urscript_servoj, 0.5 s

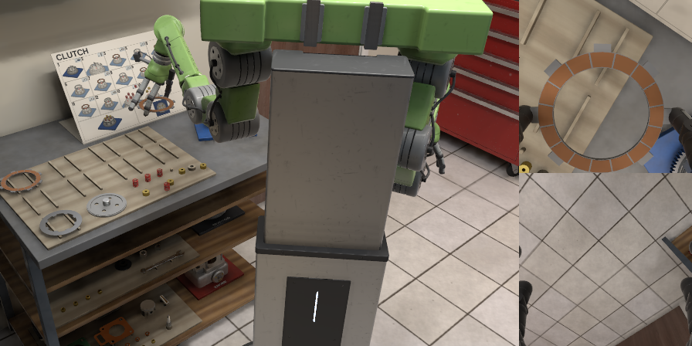R joints 20 -38 63 93 107 162 -3, 349 -297 85, 0 0 -100, 0 100 0, 126, tips 18 -74 147, 18 74 147, -18 74 147, -18 -74 147. L joints 29 13 53 51 121 129 -96, 533 513 155, 8 29 -95, 96 -28 0, 126, tips 18 98 131, 18 -104 128, -18 -69 145, -18 63 147. Torso joints 730. Base. Camera -1082 102 976, 83 3 -55, 6 -100 3
servoj([0.3556, -0.6704, 1.1032, 1.6216, 1.8692, 2.8361, -0.0570]) # right
rq_move(0) # right
set_thumb([0.018, -0.074, 0.147]) # right
set_index([0.018, 0.074, 0.147]) # right
set_middle([-0.018, 0.074, 0.147]) # right
set_ring([-0.018, -0.074, 0.147]) # right
servoj([0.5127, 0.2191, 0.9165, 0.8905, 2.1112, 2.2587, -1.6819]) # left
rq_move(0) # left
set_thumb([0.018, 0.098, 0.131]) # left
set_index([0.018, -0.104, 0.128]) # left
set_middle([-0.018, -0.069, 0.145]) # left
set_ring([-0.018, 0.063, 0.147]) # left
set_torso([0.730])
set_base([0.000, 0.000, 0.0000])

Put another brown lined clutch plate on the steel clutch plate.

servoj([0.3568, -0.6710, 1.1032, 1.6223, 1.8701, 2.8361, -0.0578]) # right
servoj([0.2819, 0.3462, 0.8285, 0.8166, 2.1028, 2.2443, -1.5580]) # left
set_index([0.018, -0.105, 0.126]) # left
set_middle([-0.018, -0.059, 0.148]) # left
set_ring([-0.018, 0.051, 0.148]) # left
set_base([0.000, 0.000, -0.0003])
